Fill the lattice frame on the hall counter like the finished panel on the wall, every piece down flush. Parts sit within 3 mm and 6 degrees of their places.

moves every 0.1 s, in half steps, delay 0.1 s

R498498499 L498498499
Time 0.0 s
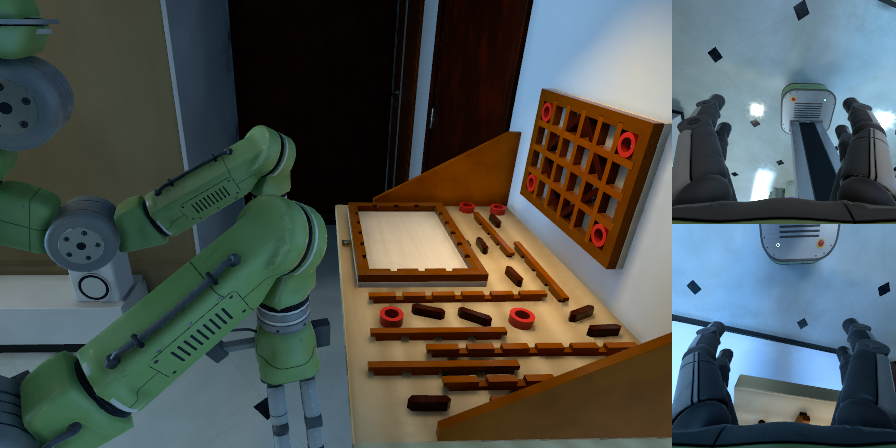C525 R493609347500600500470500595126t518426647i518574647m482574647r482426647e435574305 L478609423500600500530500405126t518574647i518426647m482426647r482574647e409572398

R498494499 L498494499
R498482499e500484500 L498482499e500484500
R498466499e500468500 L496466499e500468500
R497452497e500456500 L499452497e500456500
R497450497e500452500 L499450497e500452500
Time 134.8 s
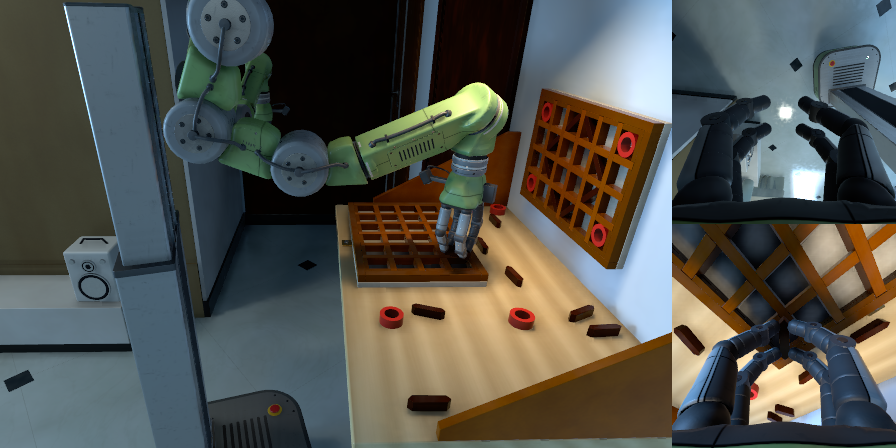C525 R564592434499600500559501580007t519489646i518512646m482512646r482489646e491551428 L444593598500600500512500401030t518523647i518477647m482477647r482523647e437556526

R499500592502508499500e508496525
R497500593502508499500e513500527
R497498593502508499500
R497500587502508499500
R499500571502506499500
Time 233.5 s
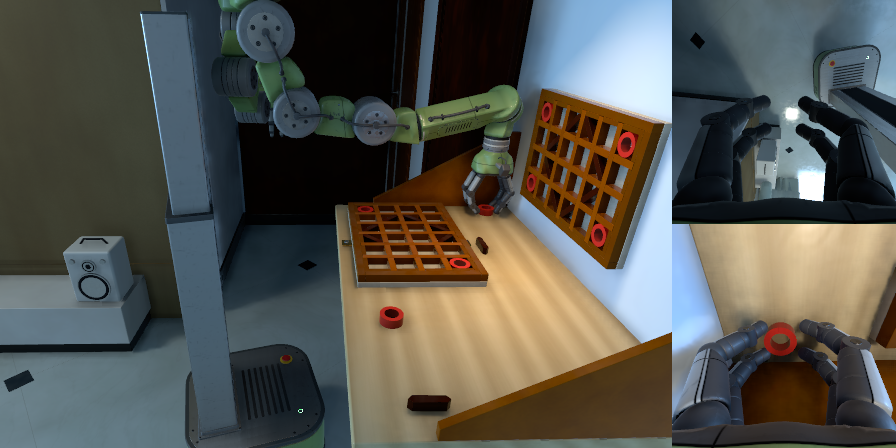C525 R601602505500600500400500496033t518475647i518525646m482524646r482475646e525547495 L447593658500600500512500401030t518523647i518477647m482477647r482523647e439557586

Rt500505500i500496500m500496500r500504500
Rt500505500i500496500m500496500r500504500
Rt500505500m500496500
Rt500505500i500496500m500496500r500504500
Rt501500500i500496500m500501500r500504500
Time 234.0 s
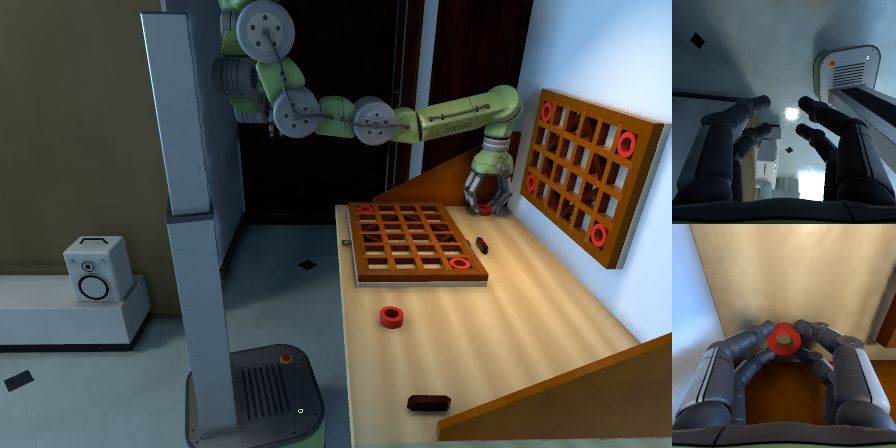C525 R601602505500600500400500496019t518484647i518519646m482519646r482481646e525547495 L447593658500600500512500401030t518523647i518477647m482477647r482523647e439557586

Rt500499500r500504500
Rt500502499i500499500m500497499r500501500
Rt500507498i500494498m500491498r500506498
Rt500510497i500489496m500486496r500511496
R497488499t500510496i500487494m500486495r500513494
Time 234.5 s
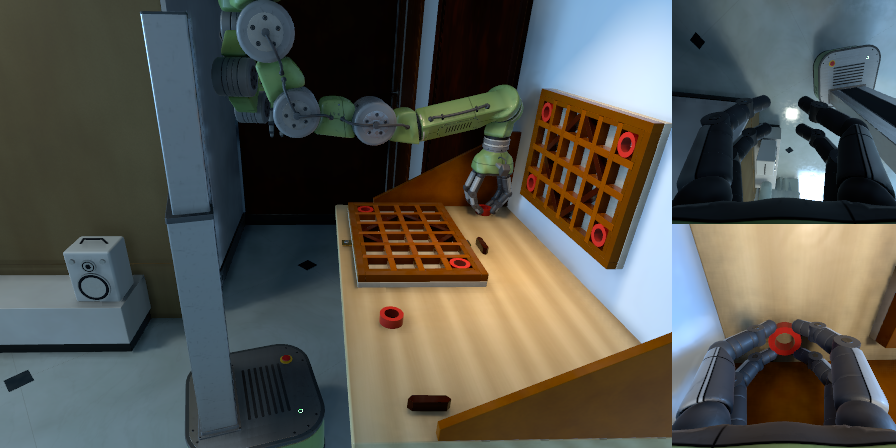C525 R601602505500600500400500496016t519485647i518517647m482519646r482483647e525547495 L447593658500600500512500401030t518523647i518477647m482477647r482523647e439557586

R497466499i500488495r500512495
R489456497
R472460492i500489496m500489496r500510496
R452470486
R430484478500500500500
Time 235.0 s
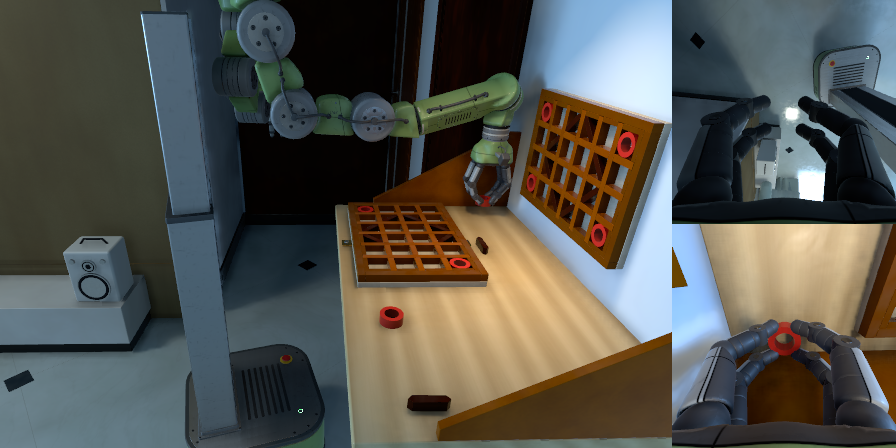C525 R599595504500600500400500496012t519487646i518515646m482516646r482486646e523544494 L447593658500600500512500401030t518523647i518477647m482477647r482523647e439557586

R417494475
R413498475
R413498475
R413500475
R421502476
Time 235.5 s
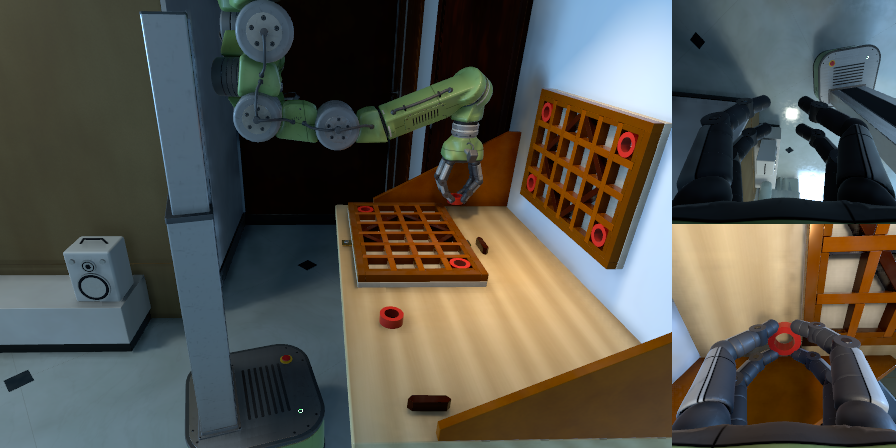C525 R578592498501600500400501496012t519487646i518515646m482516646r482485646e503549490 L447593658500600500512500401030t518523647i518477647m482477647r482523647e439557586

R433506479e441512491
R454508485e463512495
R479508492e485508498
R495504497e498502501
Re502500499
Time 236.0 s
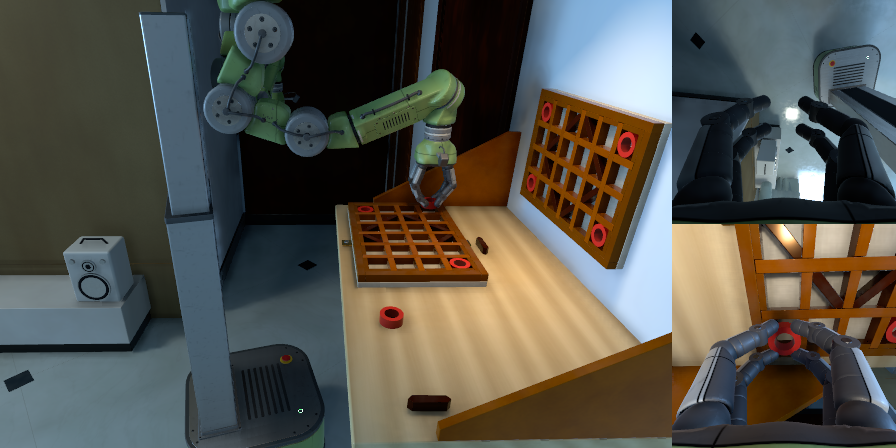C525 R563593494501600500400501496012t519487646i518515646m482516646r482485646e489552489 L447593658500600500512500401030t518523647i518477647m482477647r482523647e439557586

hold
hold
hold
R497502499502500499500
R497506499504500499500
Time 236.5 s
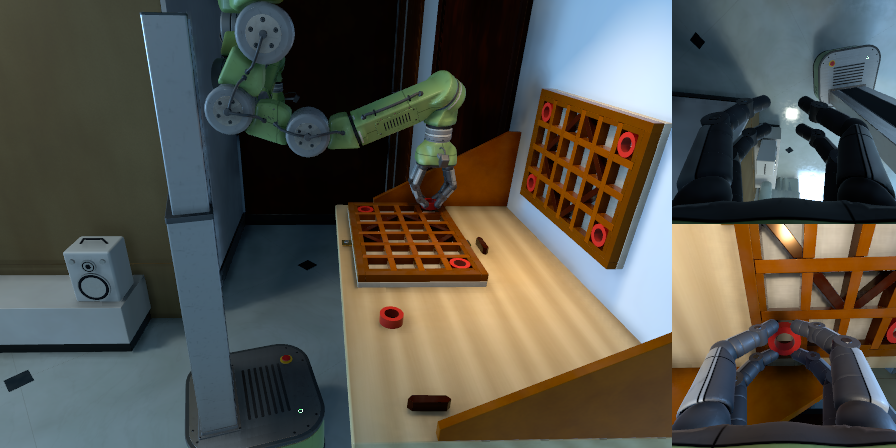C525 R563594494500600500400500496012t519487646i518515646m482516646r482485646e489552489 L447593658500600500512500401030t518523647i518477647m482477647r482523647e439557586

R499508498
R497508499
R497506499t499508497i501489496m501488495r501510496
R498504501
R498502501
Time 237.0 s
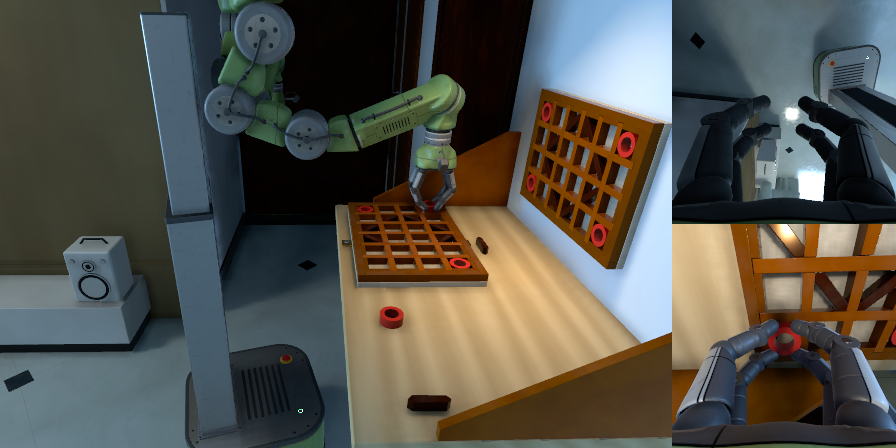C525 R563596493501600502400501496012t519487646i518515646m482516646r482486645e489554488 L447593658500600500512500401030t518523647i518477647m482477647r482523647e439557586

Ri501489496m501489496r501510497
hold
hold
Rt499504498i501494498m501494498r501505498
Rt500501500i500499500m500499500r500500499
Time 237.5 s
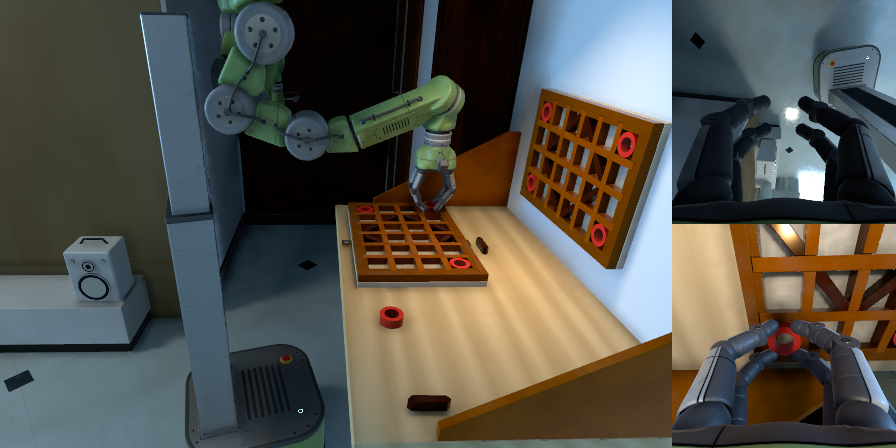C525 R563596494501600502400501496012t519487646i518515646m482515646r482485646e489554488 L447593658500600500512500401030t518523647i518477647m482477647r482523647e439557586

Rt500499500i500501500m500501500r500499500
Rt500499500i500502500m500502500r500499500
Rt500498500i500502500m500502500r500499500
Rt500497500i500503500m500502500r500498500
Rt499489500i500510500m500509500r500491500
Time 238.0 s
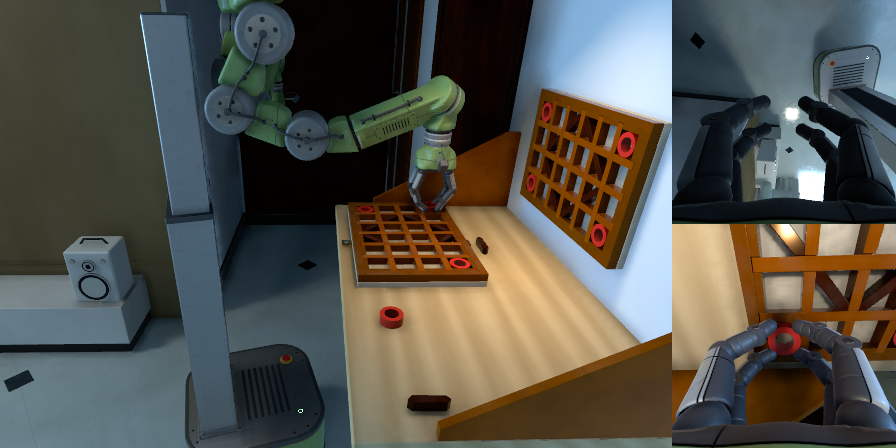C525 R563596494501600502400501496017t520485647i518517646m482518646r482483646e489554488 L447593658500600500512500401030t518523647i518477647m482477647r482523647e439557586

Rt499484500i500515500m500515500r500485500
Rt499488500i500512500m500511500r500488500
Ri500506500r500493500
hold
hold
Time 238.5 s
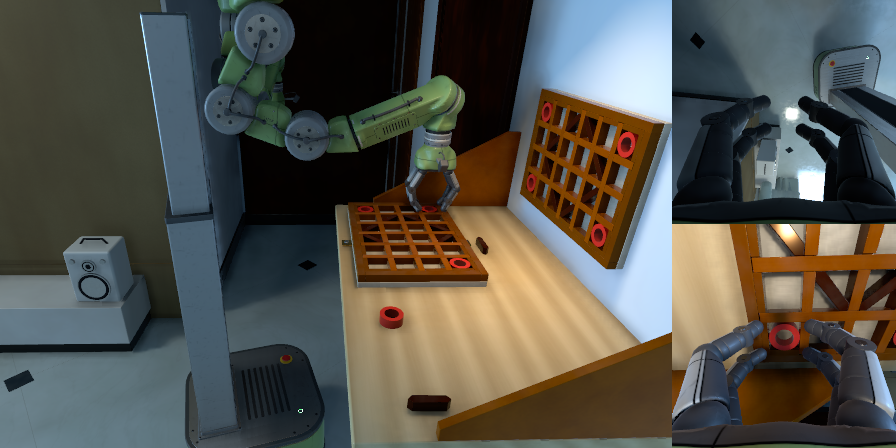C525 R563596494501600502400501496046t518469647i518531646m482531646r482469646e489554488 L447593658500600500512500401030t518523647i518477647m482477647r482523647e439557586

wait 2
R496486474500508500500t500505500i500496500m500496500r500505500
R494474445500516500500
R487478418500524500500i500496500m500496500
R484490400500528500500
R480498393500530500500t500505499i500493499m500493499r500507499
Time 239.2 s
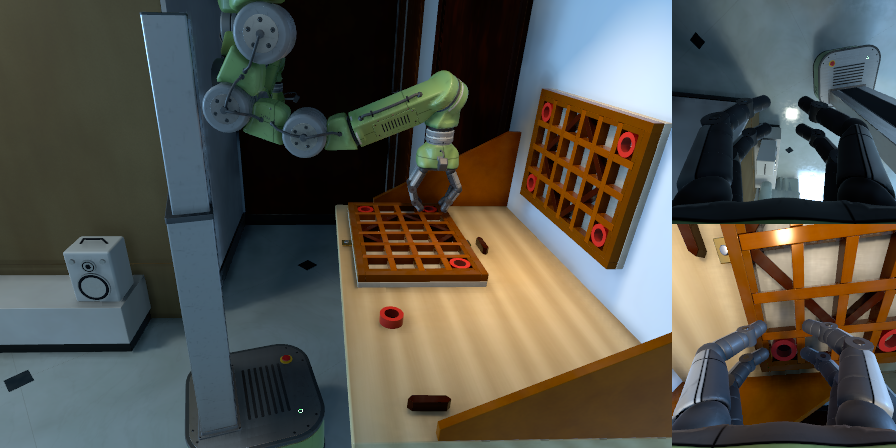C525 R562593483501600502400501506038t518474647i518528646m482528646r482473646e488552486 L447593658500600500512500401030t518523647i518477647m482477647r482523647e439557586

R478498394498532501500t500501500i500499500m500499500r500501500
R476498394498532501500t500499500
R474498397498530501500i500501501m500502501
R470500396498530501500
R468500397498530501500
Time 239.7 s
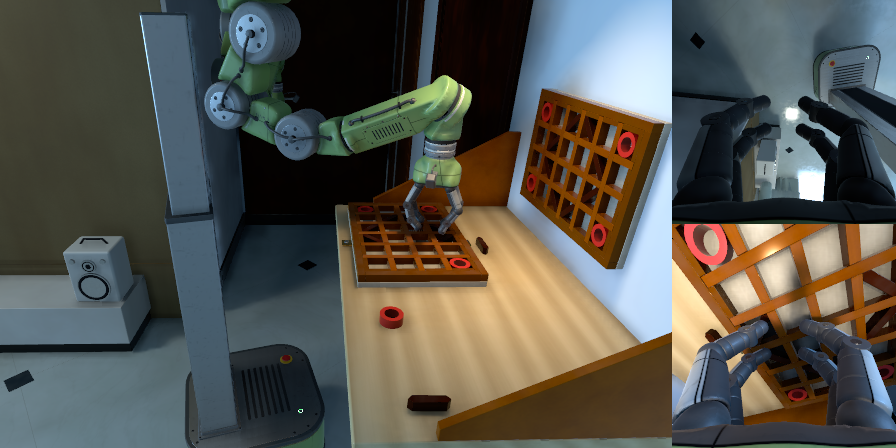C525 R556592455501600502406500535035t518475646i518525646m482525646r482475646e487552480 L447593658500600500512500401030t518523647i518477647m482477647r482523647e439557586

R466500397498530501500
R462500399498530501500
R459498400496530501500
R459498402496530501500
R457498402498528501500
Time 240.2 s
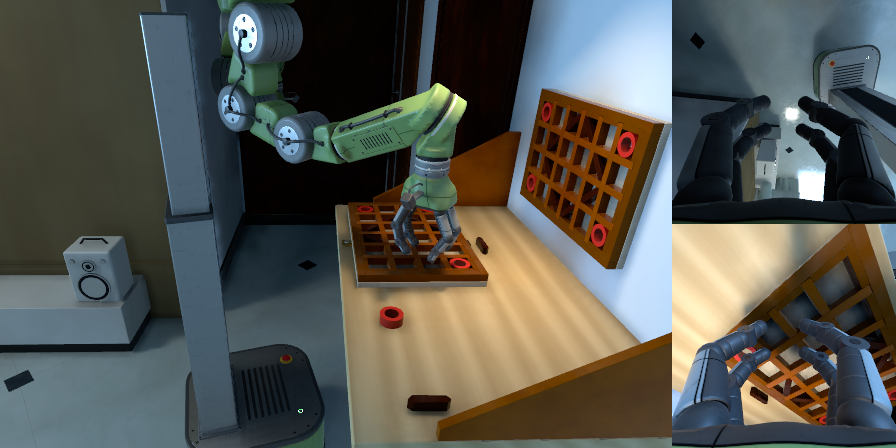C525 R547592427501600501420500560035t518474646i518525647m482526647r482475646e488551472 L447593658500600500512500401030t518523647i518477647m482477647r482523647e439557586

R453498403498528501500
R451500404498528501500
R452500406498528501500
R457504421498524501500
R465508440498518501500
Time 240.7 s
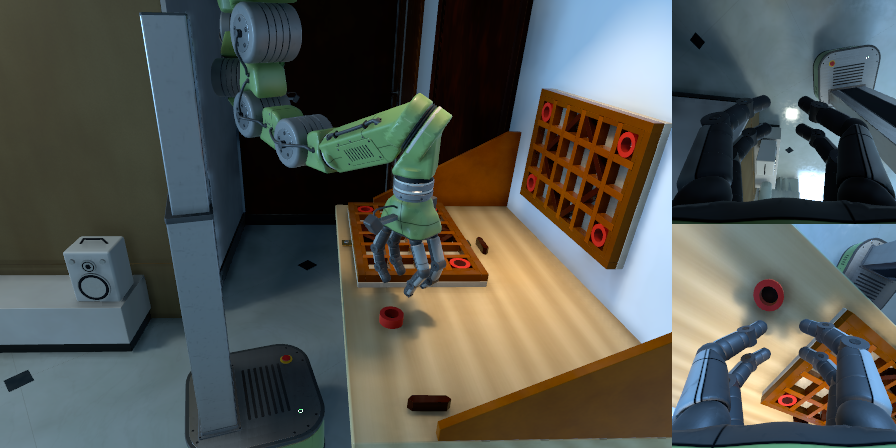C525 R535593400501600501439500579035t518474646i518525647m482526647r482475646e490550459 L447593658500600500512500401030t518523647i518477647m482477647r482523647e439557586

R479508467498510501500
R493504490
hold
hold
hold
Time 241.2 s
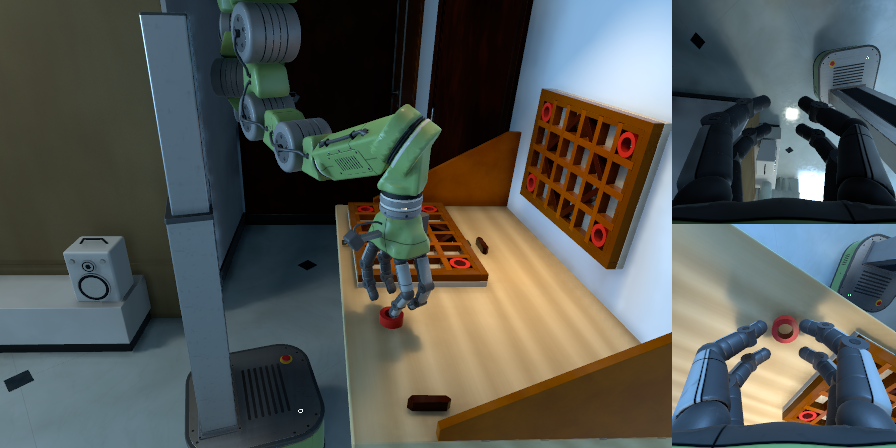C525 R530595391500600500446500584035t518474646i518525647m482526647r482475646e490550454 L447593658500600500512500401030t518523647i518477647m482477647r482523647e439557586

hold
hold
R499514503
R499528503
R499534503e497510505
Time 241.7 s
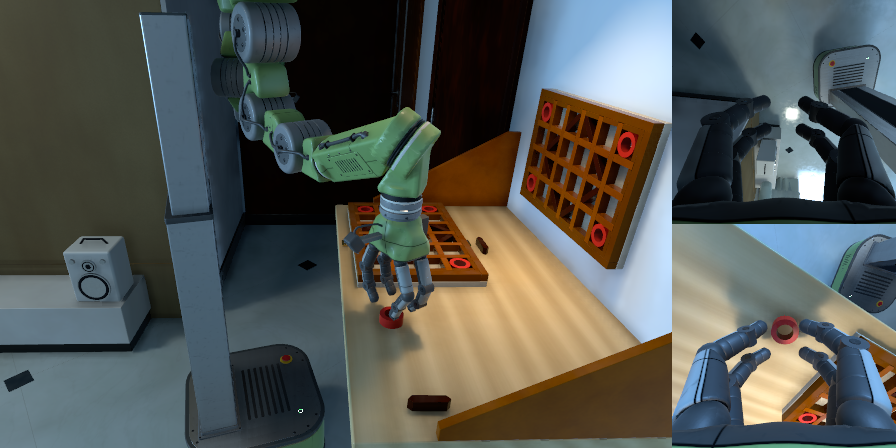C525 R530597392500600500446500584035t518474646i518525647m482526647r482475646e489551455 L447593658500600500512500401030t518523647i518477647m482477647r482523647e439557586

R501530502
R499520503
hold
hold
hold
hold
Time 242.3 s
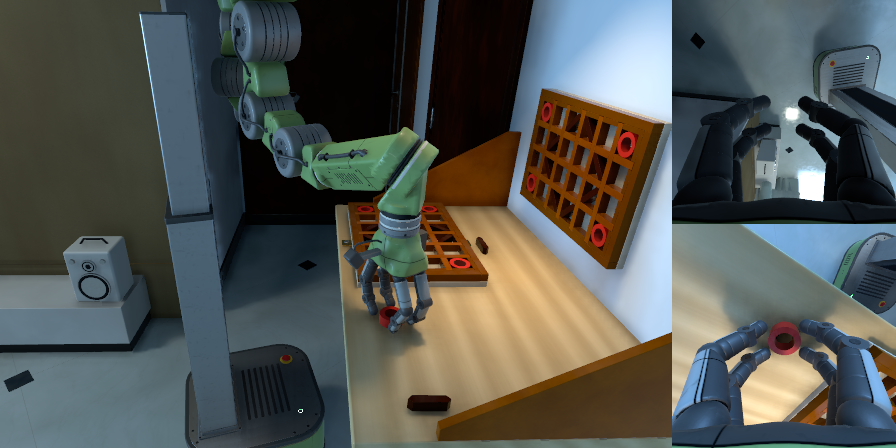C525 R530602392500600500446500584035t518474646i518525647m482526647r482475646e489554455 L447593658500600500512500401030t518523647i518477647m482477647r482523647e439557586

Rt500502500i500497500m500497500r500502500
Rt500505500i500495500m500495500r500504500
Ri500495500m500495500
Rt500505500i500495500m500495500r500504500
Rt500505500i500495500m500495500r500504500
Rt500505500i500495500m500495500r500504500
Rt500505500i500495500m500495500r500504500
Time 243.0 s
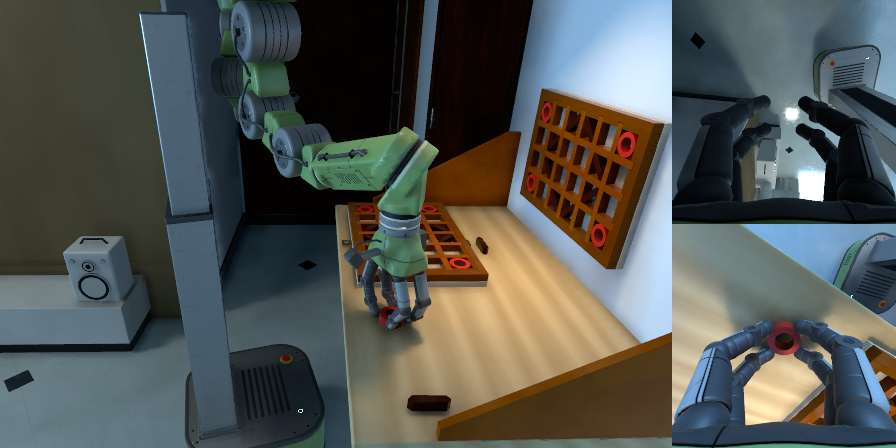C525 R530602392500600500446500584020t518482646i518518647m482519647r482480646e489554456 L447593658500600500512500401030t518523647i518477647m482477647r482523647e439557586

Rt500505500i500495500m500494500r500504500
Rt500501500i500498499m500498499r500501500
Rt500504498i500493497m500493497r500506498
Rt500507497i500488495m500488495r500511496
Rt500509496i500487495m500486495r500513495
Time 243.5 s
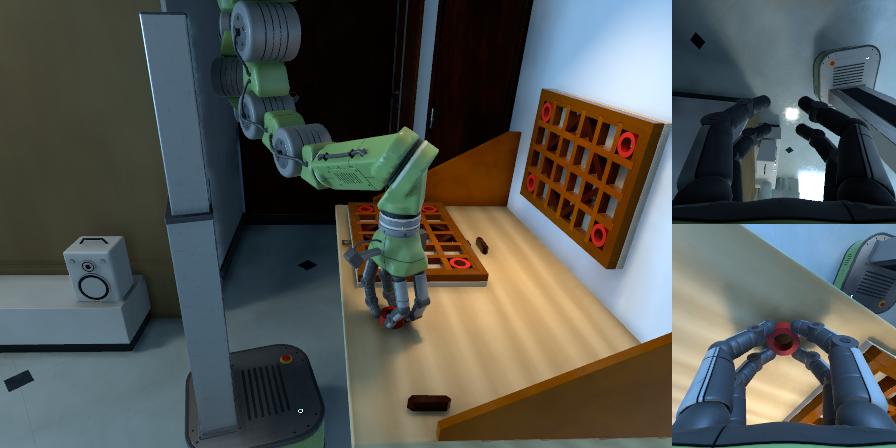C525 R530602392500600500446500584014t519484647i518515646m482516646r482482646e489554455 L447593658500600500512500401030t518523647i518477647m482477647r482523647e439557586

R498496501m500488495
R498476501
R499458504
R497456524m500489496
R495464545
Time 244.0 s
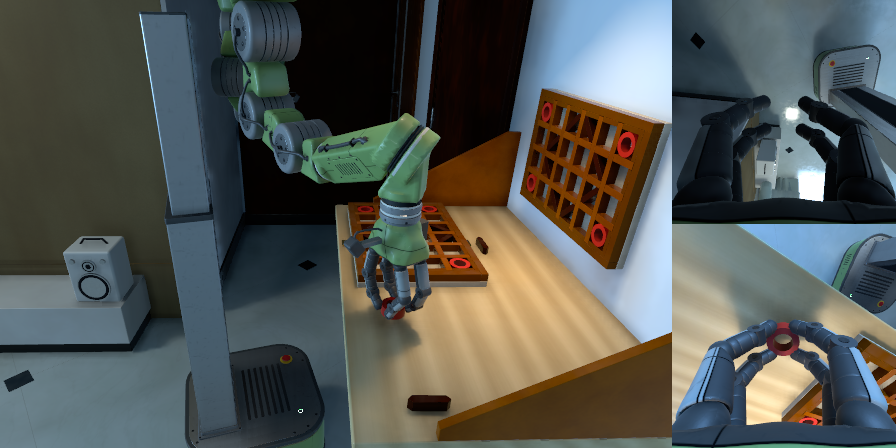C525 R530597393500600500446500584012t519485646i518513646m482514646r482483646e489551455 L447593658500600500512500401030t518523647i518477647m482477647r482523647e439557586

R493476571
R492488595
R489496606
R490500602e464516566
R492504588e467516554
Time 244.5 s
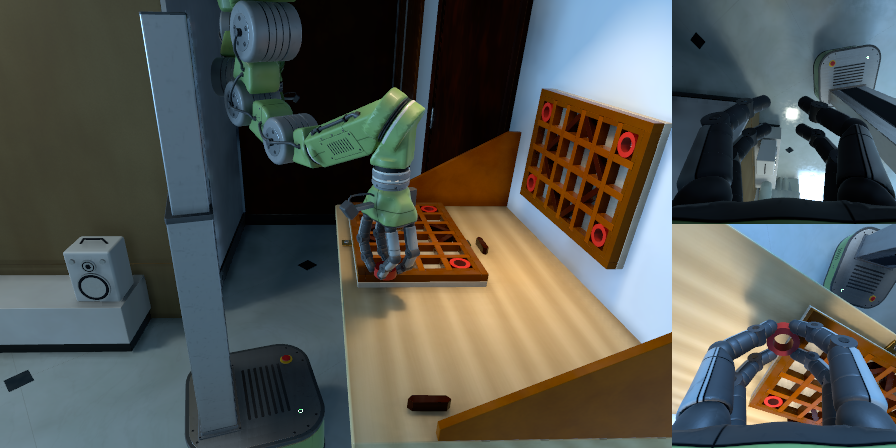C525 R528592415501600499446501584012t519486646i518513646m482514646r482483646e482552470 L447593658500600500512500401030t518523647i518477647m482477647r482523647e439557586

R494506569e473512542 Le500498500
R495508539
R497508511
R500506500
hold
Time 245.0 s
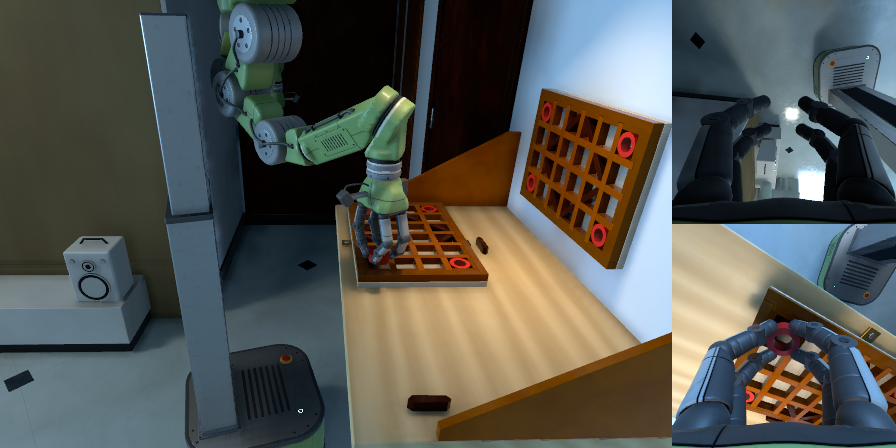C525 R527594427500600499446501584012t519486646i518513646m482514646r482483646e476555480 L447593658500600500512500401030t518523647i518477647m482477647r482523647e439557586

hold
hold
R496502501
R496506499501500497500
R496508499i501490496m501489496r501513495
R498506501499500498500
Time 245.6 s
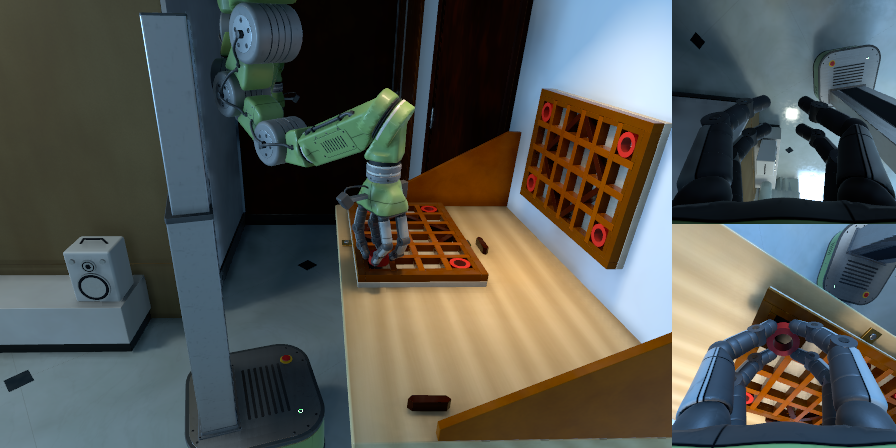C525 R527595427501600500446500584012t519486646i518513646m482514646r482483646e476556480 L447593658500600500512500401030t518523647i518477647m482477647r482523647e439557586

R500506500
hold
hold
R498500501
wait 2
Rt499506498i501492497m501492497r501509497
Rt500502499i500497499m500497499r500503499
Rt500499500i500501500m500501500r500499500
